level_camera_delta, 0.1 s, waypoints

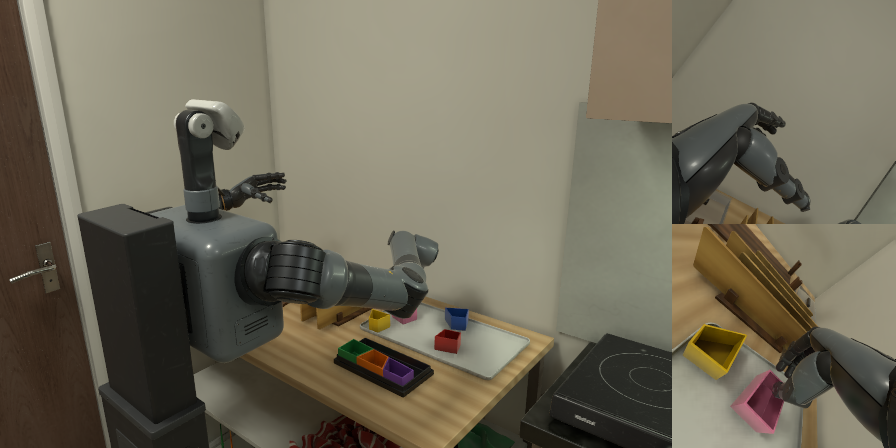R 158 735 1501, 10 99 14, -66 -4 75, 16, tips 17 31 123, 25 63 124, 6 63 125, -13 40 66. L -198 407 1604, 97 8 -23, -25 32 -92, 96, tips 17 13 122, 29 -106 123, 6 -107 125, -18 -107 121. Base. Camera 795, -1 31 95, 100 3 0

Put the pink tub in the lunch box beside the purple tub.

R500517498501500501493t500504501i500496501m500495500r500500500 L500500500 B500500500
